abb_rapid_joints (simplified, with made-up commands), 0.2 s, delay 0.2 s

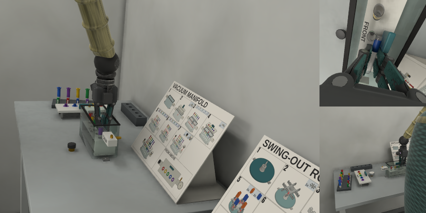R joints 138 26 10 116 -53 -34 -43, 654 -293 100, 0 0 -100, 99 -14 0, 15. Torso joints 699. Camera 124 -1521 576, 51 82 -28, 86 -50 10
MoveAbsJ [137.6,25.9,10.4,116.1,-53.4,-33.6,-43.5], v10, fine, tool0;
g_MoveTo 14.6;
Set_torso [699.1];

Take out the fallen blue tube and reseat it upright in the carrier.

MoveAbsJ [140.5,27.1,11.1,116.4,-51.9,-36.8,-44.8], v100, fine, tool0;
g_MoveTo 10.4;
Set_torso [697.9];
